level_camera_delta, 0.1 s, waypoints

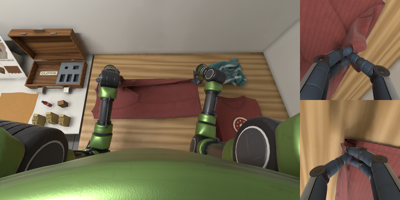R 298 776 461, 0 98 19, 26 18 -95, 0, tips 0 -6 145, 12 4 146, -12 5 147. L -199 715 413, 0 98 21, -36 -20 91, 0, tips 0 6 145, 12 -4 147, -12 -5 146. Base. Head 0 68. Camera 827, 0 93 37, 100 0 0

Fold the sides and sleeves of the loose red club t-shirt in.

R500506495502500500500t500528482i500479488m500477487 L500523481500498499500t500473482i500523486m500523487 B500500500
